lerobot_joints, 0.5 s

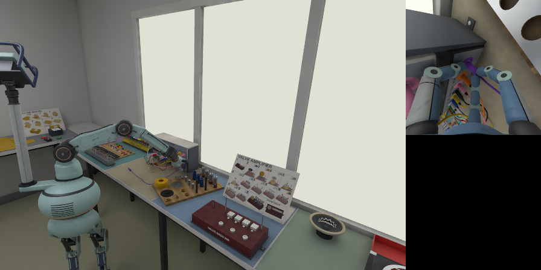R joints 90 64 66 68 42 103, 106 -744 60, 53 -41 -74, -30 73 -62, 19, tips 0 -25 146, 9 11 145, -9 11 145. Torso joints 284. Base. Camera -1489 -476 857, 92 -25 -31, -26 -97 2
{"j1.pos": 89.6, "j2.pos": 64.2, "j3.pos": 65.7, "j4.pos": 68.1, "j5.pos": 41.8, "j6.pos": 102.6, "grip.pos": 13, "thumb_x.pos": 0.0, "thumb_y.pos": -24.7, "thumb_z.pos": 146.2, "index_x.pos": 8.5, "index_y.pos": 10.9, "index_z.pos": 145.2, "middle_x.pos": -8.9, "middle_y.pos": 10.6, "middle_z.pos": 145.1, "t1.pos": 283.6, "forward.pos": 0.0, "left.pos": 0.0, "turn_left.pos": 0.0}

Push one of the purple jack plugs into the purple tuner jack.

{"j1.pos": 90.0, "j2.pos": 63.3, "j3.pos": 69.6, "j4.pos": 72.3, "j5.pos": 40.9, "j6.pos": 97.3, "grip.pos": 0, "thumb_x.pos": 0.0, "thumb_y.pos": -24.7, "thumb_z.pos": 146.2, "index_x.pos": -2.6, "index_y.pos": 1.2, "index_z.pos": 138.1, "middle_x.pos": 3.4, "middle_y.pos": -0.3, "middle_z.pos": 138.6, "t1.pos": 283.6, "forward.pos": 0.4, "left.pos": -0.5, "turn_left.pos": 0.1}
